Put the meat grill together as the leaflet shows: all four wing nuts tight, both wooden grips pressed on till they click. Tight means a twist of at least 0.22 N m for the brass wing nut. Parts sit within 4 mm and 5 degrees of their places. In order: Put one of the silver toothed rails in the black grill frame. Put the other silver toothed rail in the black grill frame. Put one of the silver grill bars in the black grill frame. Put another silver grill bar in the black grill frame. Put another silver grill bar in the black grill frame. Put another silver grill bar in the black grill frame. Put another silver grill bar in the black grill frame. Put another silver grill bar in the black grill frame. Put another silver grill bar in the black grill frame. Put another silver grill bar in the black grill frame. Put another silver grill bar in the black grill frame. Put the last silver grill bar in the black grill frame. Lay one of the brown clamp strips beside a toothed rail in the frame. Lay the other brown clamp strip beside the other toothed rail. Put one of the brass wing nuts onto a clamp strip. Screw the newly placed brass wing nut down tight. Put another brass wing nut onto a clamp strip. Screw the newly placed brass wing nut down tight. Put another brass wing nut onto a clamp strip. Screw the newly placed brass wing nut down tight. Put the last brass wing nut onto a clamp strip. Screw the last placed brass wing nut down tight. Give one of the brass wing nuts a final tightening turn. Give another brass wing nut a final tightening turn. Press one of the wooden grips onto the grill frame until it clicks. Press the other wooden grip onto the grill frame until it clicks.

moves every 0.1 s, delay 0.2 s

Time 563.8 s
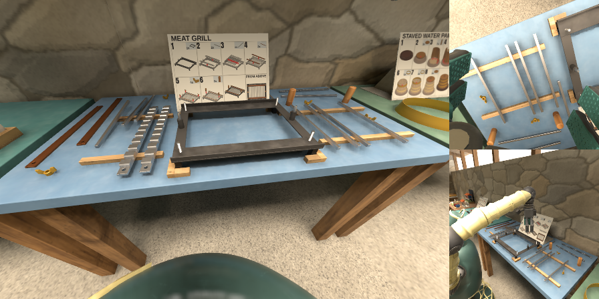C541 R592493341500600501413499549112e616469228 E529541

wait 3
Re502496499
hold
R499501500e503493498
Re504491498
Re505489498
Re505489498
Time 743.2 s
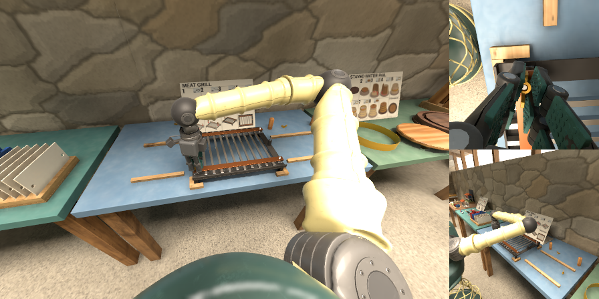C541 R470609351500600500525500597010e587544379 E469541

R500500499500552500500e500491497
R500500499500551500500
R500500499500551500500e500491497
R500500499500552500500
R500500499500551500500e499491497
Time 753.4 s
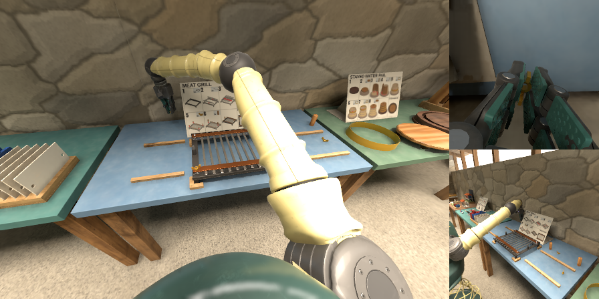C541 R418598457507599512401505515011e509532378 E469541

R508500478496468496500e521494502
R508500477497468497500e522496503
R509499477497468497500e524496502
R510500477496468497500e521498503
R509501478496468497500e520499502
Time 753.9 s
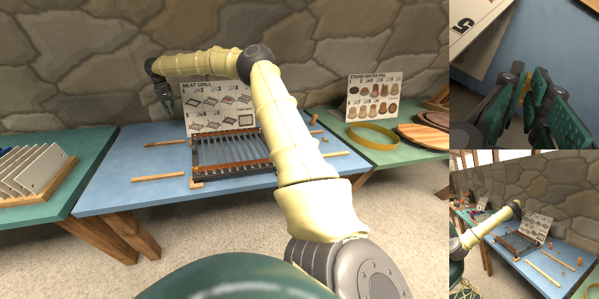C541 R423598443506599511414511450011e525527379 E469541

R508500478497468497500e519499502
R508499477497468497500e518500502
R509499477497468497500e518501502
R509500477496468497500e517501502
R508500478496469497500e516502502
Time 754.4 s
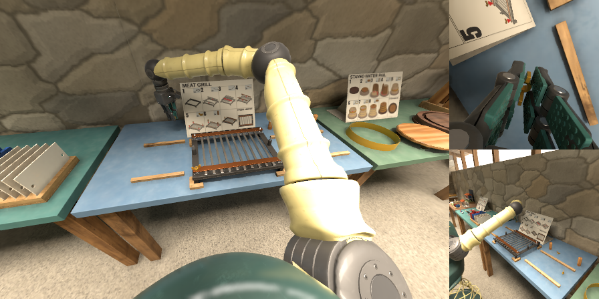C541 R428598432505599510455511411011e534526380 E469541

R508500478497469497500e516502501
R509501477497468498500e517503501
R508499477497467498500e517503501
R508499478497468498500e515503501
R508501478497468497500e514504501
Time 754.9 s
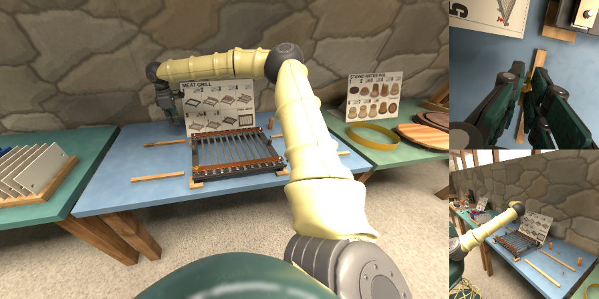C541 R433598418504600508522507403011e546527381 E469541

R509500477497468497500e515505501
R509500477497468498500e514504501
R509500477497468498500e515504501
R509500476497469498500e515505501
R515500472497472499500e522504499
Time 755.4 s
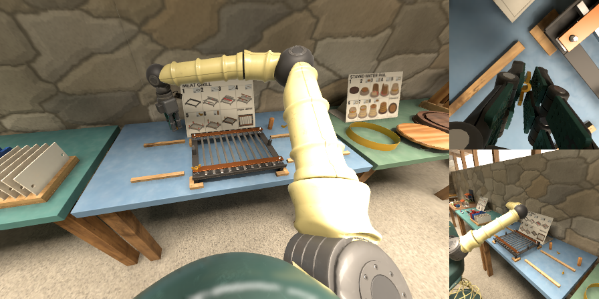C541 R438598405504600507575501434011e554529381 E469541

R522499473496477500500e528505498
R530498496495487502500e535512499
R534501524494496503500e536516499
R531505534494500503500e530516499
R523507530496500502500e520514500
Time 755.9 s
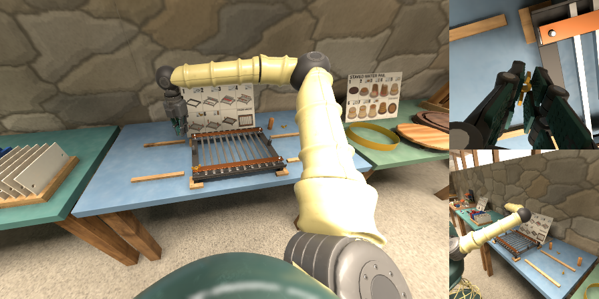C541 R452598401500600501593500464011e570534381 E469541

R512511517498500501500
R504514507
R501511502
hold
hold
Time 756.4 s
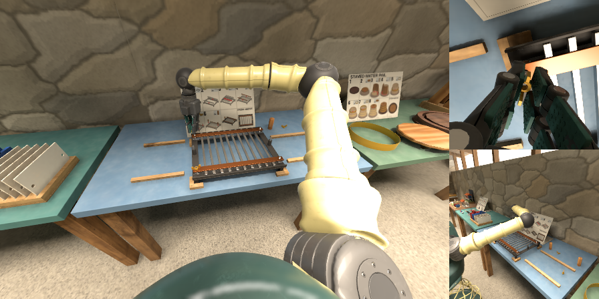C541 R458603410498600496593500464011e576539381 E469541

hold
R499501499
R499503499
R500504500
R500503500
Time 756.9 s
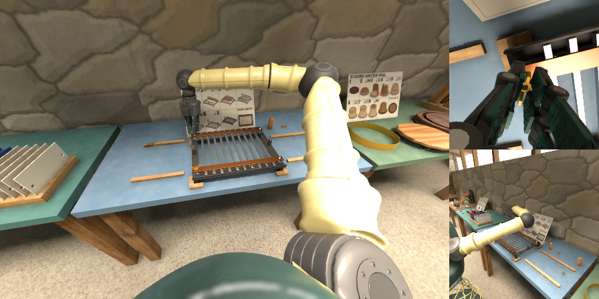C541 R458605410498600496593501463011e576540381 E469541

hold
hold
R499500499
hold
R500500500
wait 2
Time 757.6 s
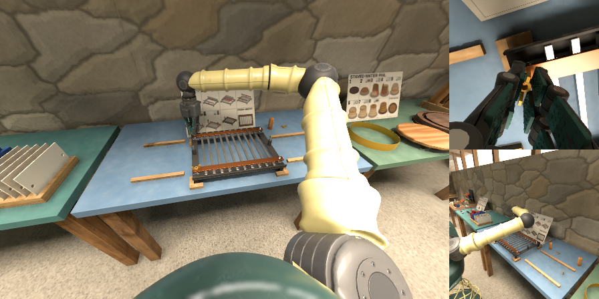C541 R458606410498600496593501463011e576540381 E469541

R500500500
R500501500
R500502499
R500503499
R500503500
R500503500
R500504500
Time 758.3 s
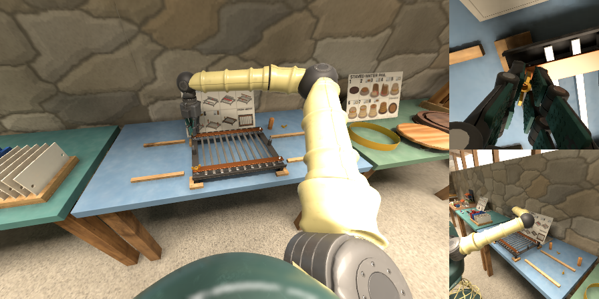C541 R458607410498600496593501463011e576540381 E469541

hold
R499502499
hold
hold
R500501500502500499500
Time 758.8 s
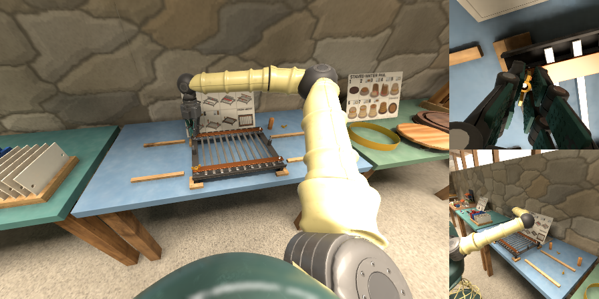C541 R458608410498600497593501463011e576541381 E469541

R500501500503500499500
R500501500502500499500
hold
hold
R500501500501521500500e500500500
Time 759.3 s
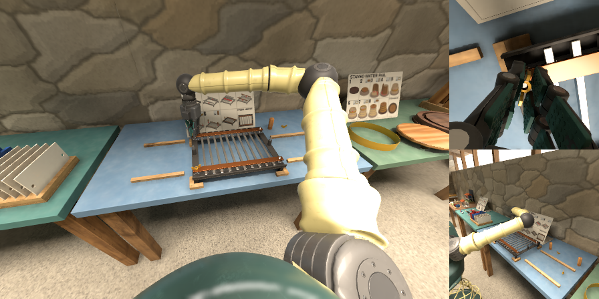C541 R458608410499600499593501463011e575540381 E469541

R500501500501543500500
R500501500500549500500e498492498
R500501500500549500500
R500501500500550500500e498492498
R500501500500550500500
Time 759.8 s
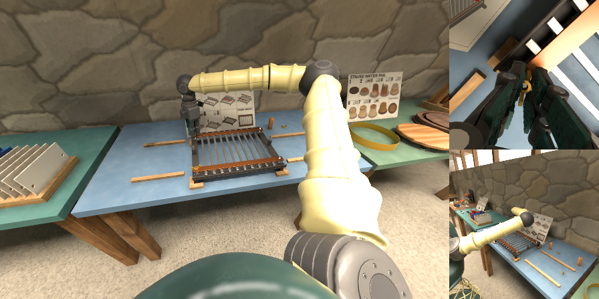C541 R458608410499600500547501412011e575537380 E469541

R500501500500550500500e497491497
R500501500500550499500
R500501500499549500500e497490497
R500501499500550500500e498491497
R500501499500551500500
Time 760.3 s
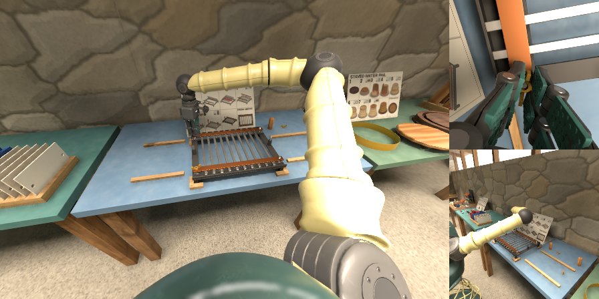C541 R458608410499600500464500407011e574532379 E469541

R500501499500551500500e496488496
R500501499500553499500
R500501499500552500500e494488496
R500501499500552500500
R500501499499552500500e494486495
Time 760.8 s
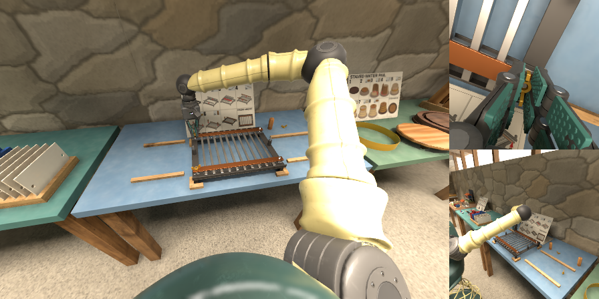C541 R459608410499600500401499489011e572525376 E469541

R499501499500552500500e493487495
R499501499500552500500
R499501500500552500500e491484493
R499501500500552499500
R499501500500552500500e490483492
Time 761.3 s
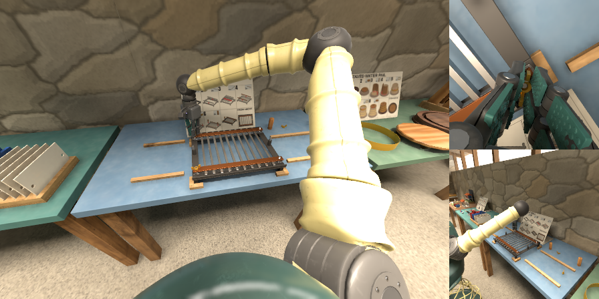C541 R458608410499600500438499578011e568516373 E469541

R499501500500552500500
R500501500500540500500e492486493
R499501500500519500500
hold
hold
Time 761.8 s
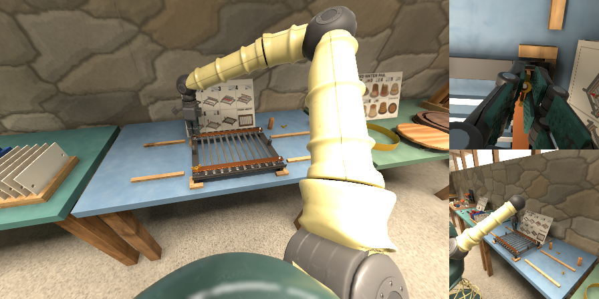C541 R459608411499600500508500600011e564509369 E469541

R499501500500499500539
hold
hold
hold
R500498499500496500500
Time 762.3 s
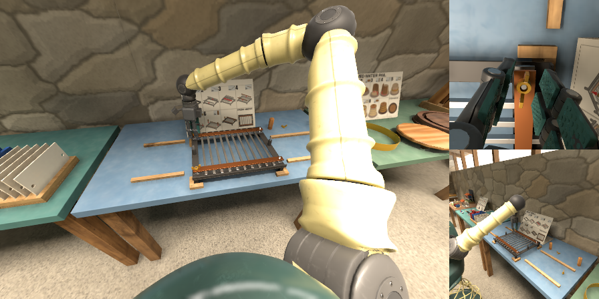C541 R458609410499600500510500600050e564508369 E469541

R500499499500478500500e505508504
R500500500500459500500e509516508
R500501500500451500500e510518509
R500500500500449500500e509518509
R500500499500448500500e509518508
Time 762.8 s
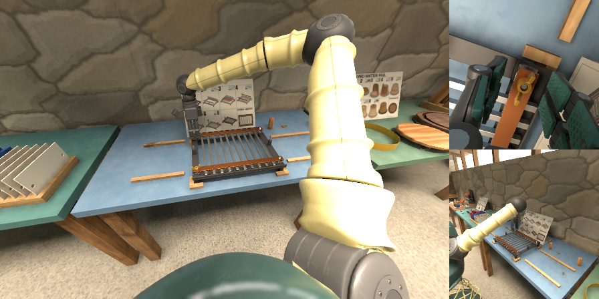C541 R458609410499600500458500591050e567514372 E469541

R500500499500449500500
R500500500500449500500e507516507
R499499500500449500500
R500501500500449500500e505515506
R499500499500449500500e506516506
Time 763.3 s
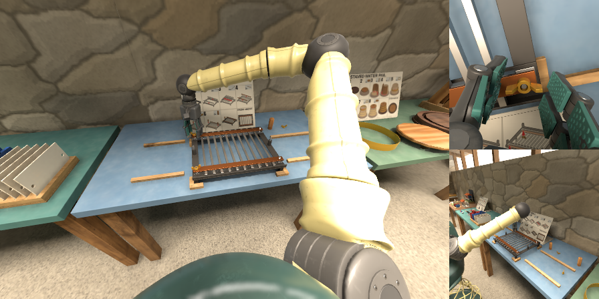C541 R458609410499600500401500515050e571522375 E469541

R500500499500449500500
R500500500500449500500e504512504
R500500500500449500500
R500500500500449500500e504513504
R499499499500449500500
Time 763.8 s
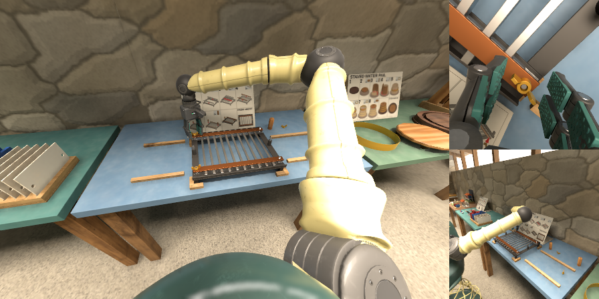C541 R459609410499600500433499425050e573530378 E469541

R499500499500449500500e503512504
R499500500500449500500
R500501500500449500500e502512504
R500500500500449500500
R500500499500449500500e503510503
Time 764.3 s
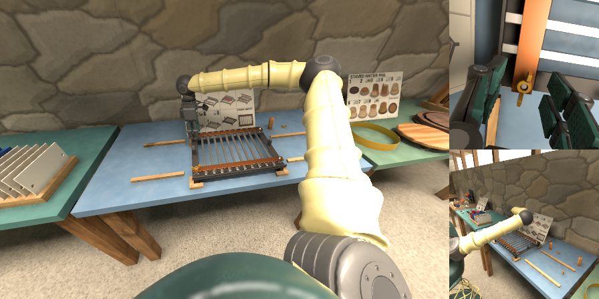C541 R458609410500600500526500403050e575536380 E469541

R499499499500449500500
R500500500500450500500e502509502
R500500500500449500500
R500500499500449500500e502509502
R499499499500450500500
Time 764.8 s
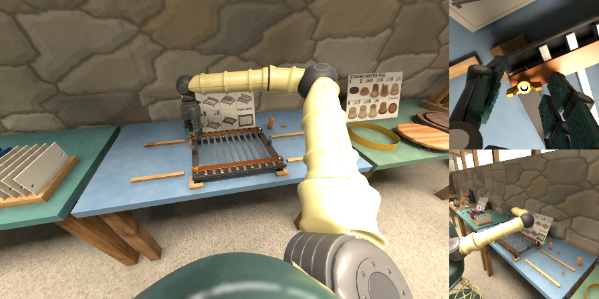C541 R459609410500600500591500459050e575540381 E469541

R500500500500449500500e501510503
R500499500500448500500
R500500500500449500500e502508502
R499500499500449500500
R500500499500453500500e501506501
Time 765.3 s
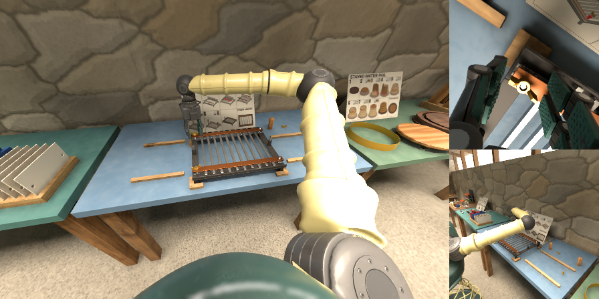C541 R458609410499600500579500562050e576546383 E469541

R500500499500471500500
R500500500500491500500
R499499500
R499499499500500500500
hold
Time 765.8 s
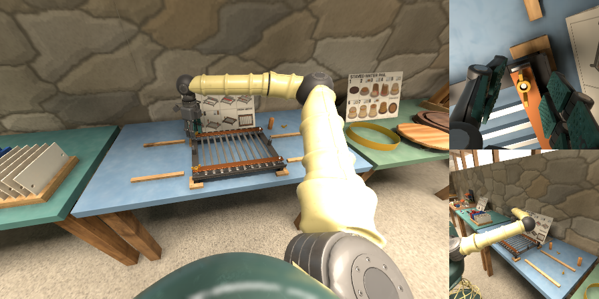C541 R459609410499600500544500590050e576547383 E469541

R500500500500500500460
R500500500500500500460
R499500500500500500460
R499500499500500500466
hold
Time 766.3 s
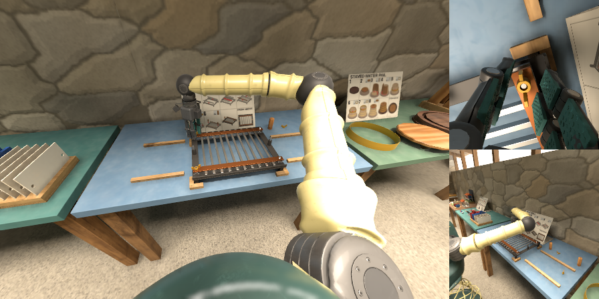C541 R458609410499600500544500590011e576547383 E469541

hold
hold
hold
R500500500500504500500
R500500500500522500500e500499500
R500500500500540500500
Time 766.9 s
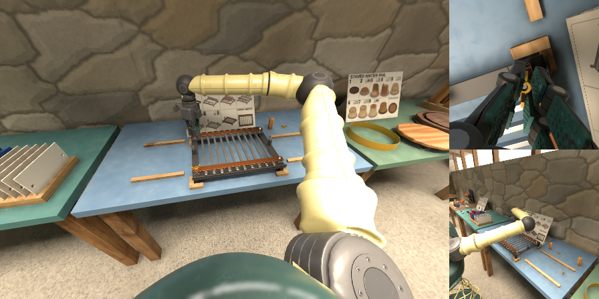C541 R458609410499600500546500589010e576547383 E469541

R500500500500548500500e500493498
R500500500500549500500e499496499
R500500500500550500500
R500500500500549500500e499492498
R500500500500549500500
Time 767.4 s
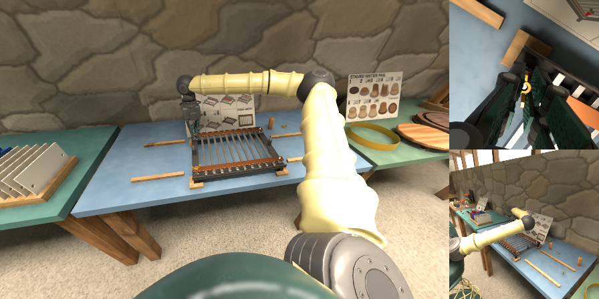C541 R458609410499600500597501522010e576544382 E469541

R500500500500549500500e499493498
R500500500500550500500
R500500500500550500500e498492498
R500500500500549499500
R500500500500549500500e498492498
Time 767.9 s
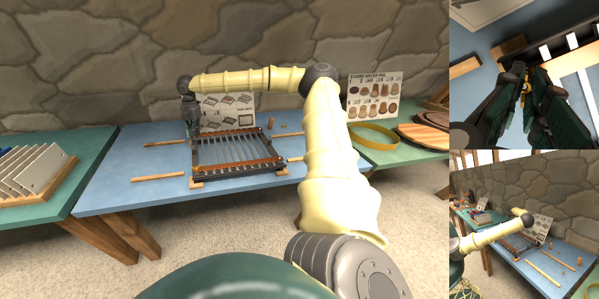C541 R458609410499600500575501434010e576539381 E469541

R500500500500550500500
R500500500500551500500e496492498
R500500499500552500500
R500500499500551500500e497490497
R500500500500551500500
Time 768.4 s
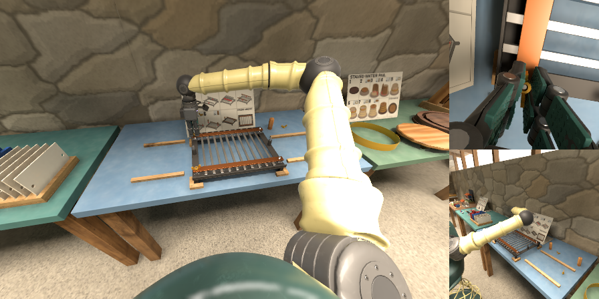C541 R458609410499600500487500401010e574534379 E469541

R500500500500552500500e496490497
R500500499500552500500
R500500499500552500500e496488496
R500500499500552500500
R500500500499552500500e495488496
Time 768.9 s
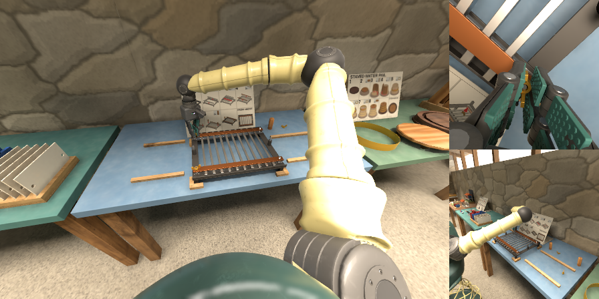C541 R458609410499600500410499457010e573528377 E469541

R500500500499552500500
R500500500500551500500e494487495
R500500499500552499500
R500500499500552499500e493485494
R500500499500552500500
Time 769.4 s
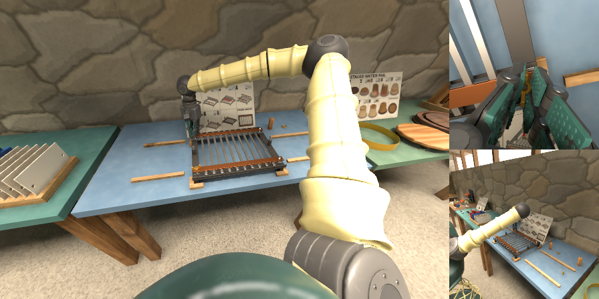C541 R458609410499600500415499552010e570520374 E469541

R500500500500552500500e491483492
R500500500500552500500e490483492
R499500499500552500500
R499500499500542500500
R500500500500521499500
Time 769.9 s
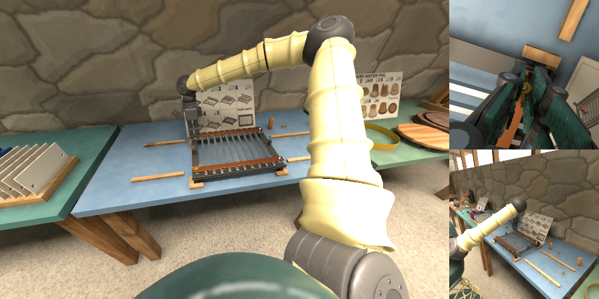C541 R458609410499600500498500600010e564510370 E469541

hold
hold
R500499500500500500540
hold
hold
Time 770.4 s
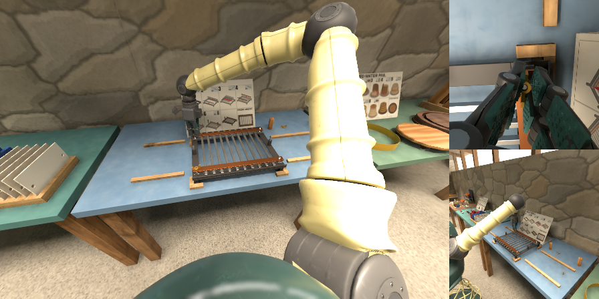C541 R459609410499600500517500599010e563507368 E469541

R499500499
hold
hold
R500500500500497500500
R500500500500480500500
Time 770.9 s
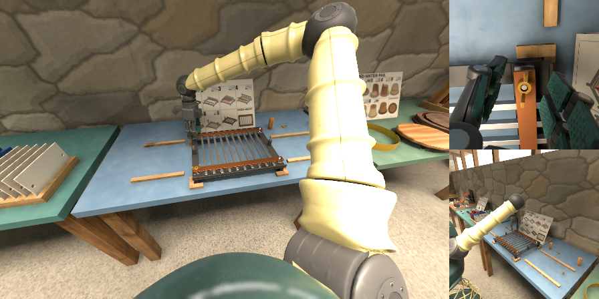C541 R458609410499600500517500599050e563507368 E469541

R500500500500460500500e508514507
R500500500500451500500e511519510
R500500500500450500500e510519509
R500499499500449500500e509518508
R500499499500449500500
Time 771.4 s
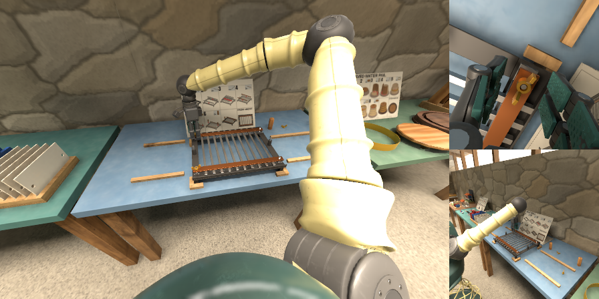C541 R458609410499600500449499586050e567514372 E469541

R500500500500449500500e507517508
R499500500500449500500
R499501500500449500500e505516507
R500500499500449500500
R500500499500449500500e506514505
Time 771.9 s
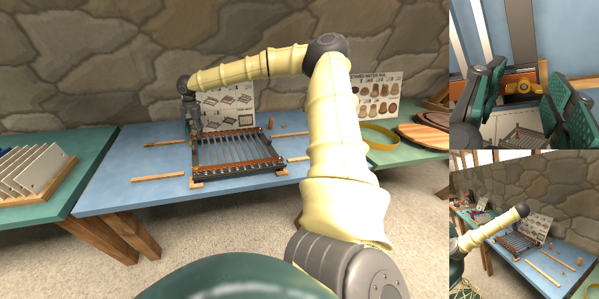C541 R458609410499600500400499505050e571523376 E469541

R500500499500448500500e504515506
R499500500500448500500e504514505
R500500500500449500500
R500499499500449500500e503512504
R499499499500449500500
